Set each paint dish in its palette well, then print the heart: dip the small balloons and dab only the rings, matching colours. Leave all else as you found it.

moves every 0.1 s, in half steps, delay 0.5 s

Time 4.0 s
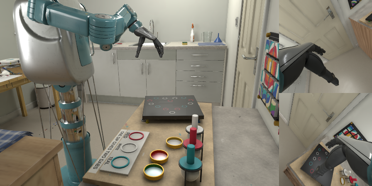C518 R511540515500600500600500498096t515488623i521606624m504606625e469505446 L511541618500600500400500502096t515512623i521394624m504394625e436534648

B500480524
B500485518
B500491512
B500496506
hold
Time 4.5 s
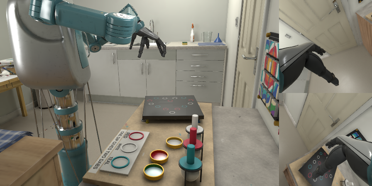C518 R514540516500600500599500514096t515488623i521606624m504606625e484505440 L497542617500600500401500486096t515512623i521394624m504394625e418534634

hold
hold
hold
hold
R502502497499498502500
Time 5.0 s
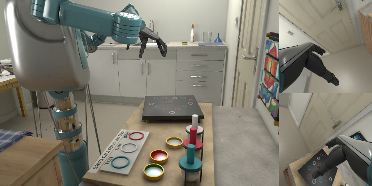C518 R515540516500600500598500519096t515488623i521606624m504606625e490505439 L493542616500600500402500481096t515512623i521394624m504394625e412534628

R508504491497496505500e496508495
R513506484496494507500e494514491
R517508478493490510500e491520489
R520510470491488513500e488522485
R525514462492484516500e486526481
R528518451493482517500e482530476
R532522442495478518500e478532471
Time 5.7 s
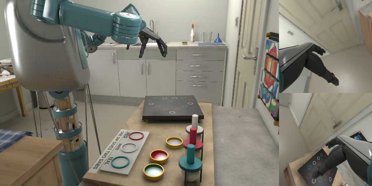C518 R516540515498600499598502520096t515488623i521606624m504606625e490506438 L493541616500600500402500481096t515512623i521394624m504394625e412534628

R531526432495476518500e476534472
R530530422497472519500e472534470
R530532412501470517500e469534467
R529536402504468515500e464532464
R525540394507468514500e462532463
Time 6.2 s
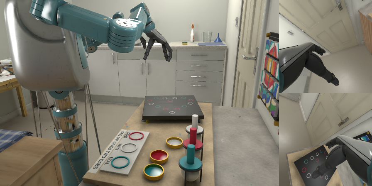C518 R521543506487599492594515531096t515488623i521606624m504606625e487512434 L493542616500600500402500481096t515512623i521394624m504394625e412534628

R519542388511468509500e459530463
R514542385513468506500e458528462
R509542381514468500500e458522462
R504542378515470496500e458518462
R500538380514474490500e457514464
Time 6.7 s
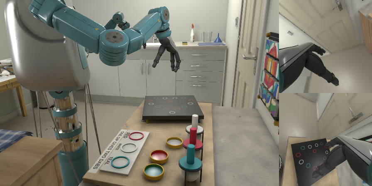C518 R528551485473595486579530553096t515488623i521606624m504606625e479521425 L493541616500600500402500481096t515512623i521394624m504394625e412534628

R495534384513476487500e460512466
R491532391513478484500e461508469
R488528399509482482500e464506471
R487522407507484483500e466502475
R487518419505486482500e471502478
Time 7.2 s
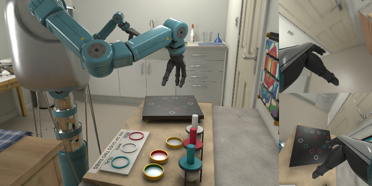C518 R532562454473596491560524576096t515488623i521606624m504606625e468527415 L493541616500600500402500481096t515512623i521394624m504394625e412534628

R489514430504490483500e476500482
R490510443502492487500e481500485
R491506456501494488500
R494504470500496493500
R498502484501498496500
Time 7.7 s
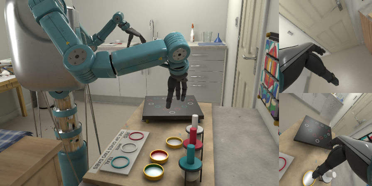C518 R530570427488599498547508588096t515488623i521606624m504606625e458529408 L493541616500600500402500481096t515512623i521394624m504394625e412534628

hold
hold
hold
hold
R498524499t500504501i500496501m500496500
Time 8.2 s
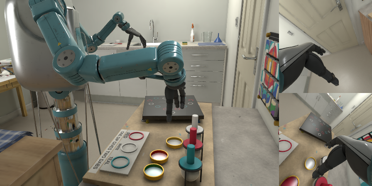C518 R528572413500600500542500591096t515488623i521606624m504606625e453529404 L493542616500600500402500481096t515512623i521394624m504394625e412534628

R498548499t500510501i500490501m500490500
R497564501499500502500t500511501i500487501m500488500
R500568500t500511500i500490500m500488500
R499566502t500507501i500497500m500498500
R500556500t500501500m500499500
R500534500t500504500i500498500m500498500
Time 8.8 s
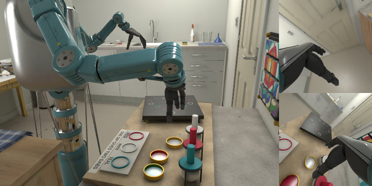C518 R528574412500600500541500591096t515489623i521604625m504605625e453529404 L493541616500600500402500481096t515512623i521394624m504394625e412534628

Rt500513500i500491500m500494500
Rt500499500i500501500m500499500
Rt500497500i500501500m500499500
hold
R500506500
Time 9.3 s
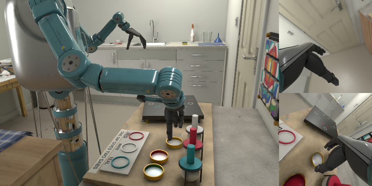C518 R528591413500600500541500591075t515503625i521592626m504593625e454533408 L493542616500600500402500481096t515512623i521394624m504394625e412534628

R502518501
R502528501
R502532501
R500526500
R500518500
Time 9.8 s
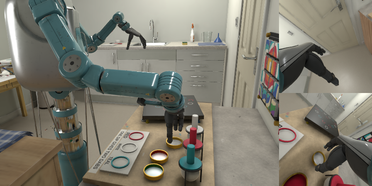C518 R528592412500600500541500591070t515505625i521589626m504590625e455533409 L493542616500600500402500481096t515512623i521394624m504394625e412534628

R500512500
hold
hold
hold
Rt500503500i500496500m500495500
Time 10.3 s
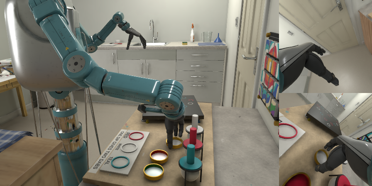C518 R528598413500600500541500591070t515504625i521589626m504590625e457534411 L493542616500600500402500481096t515512623i521394624m504394625e412534628

hold
Ri500496500m500495500
Rt500503500i500496500m500495500
Ri500496500m500495500
Rt500503500i500496500m500495500
Rt500503500i500495500m500495500
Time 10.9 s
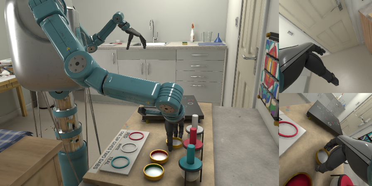C518 R528600413500600500541500591068t515505625i521588626m504588625e457534412 L493542616500600500402500481096t515512623i521394624m504394625e412534628

Rt500503500i500495500m500495500
Rt500499500i500495500m500499500
Rt500501500i500499500m500499500
Rt500508499i500497499m500498499
Rt500514499i500494499m500496499
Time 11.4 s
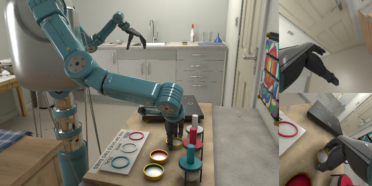C518 R528600413500600500541500591057t515509625i521582626m504580625e457534412 L493542616500600500402500481096t515512623i521394624m504394625e412534628

Rt501514499i500492499
Rt501514499i500490499m500493499
hold
hold
hold
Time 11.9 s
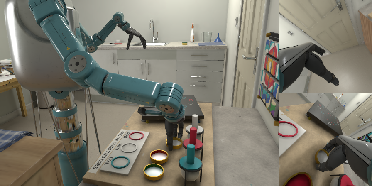C518 R528600413500600500541500591053t515509625i521578626m504577625e457534412 L493542616500600500402500481096t515512623i521394624m504394625e412534628

R500492500
R500484500
R500476500
R497472501500502500500
R484472499500510500500
R463480495500520500500
R435488490501530498500
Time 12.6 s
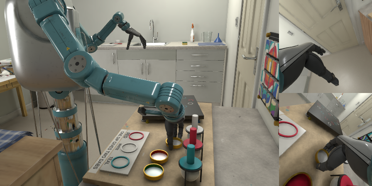C518 R528599413500600500541500591051t515511625i521577625m504576625e457534412 L493542616500600500402500481096t515512623i521394624m504394625e412534628

R411492486503536499500
R396494486502538501500
R391496487500540500500e358514497
R396500486500540500500e366514514
R408500487500538500500
